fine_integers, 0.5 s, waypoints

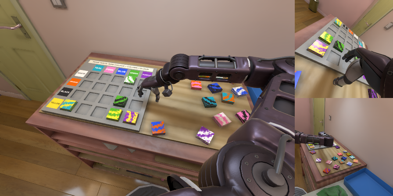R 423 -236 965, 1 0 -100, 84 54 1, 61, tips 13 2 105, 20 76 106, 5 76 105, -8 33 55, -18 33 50. Base. Head -31 50. Camera 117 -43 1382, 56 -33 -76, -52 -86 0
42322,-23600,96488,14995,27554,77,6137,1251,210,10451,1997,7599,10557,506,7615,10523,-803,3345,5520,-1798,3275,4998,0,0,0,-5449,8640

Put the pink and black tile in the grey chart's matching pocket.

29539,-39119,96683,19582,24600,-27,6180,1258,162,10450,1993,7604,10554,509,7676,10523,-804,3346,5525,-1740,3253,4946,-3,-1,0,-5439,8638
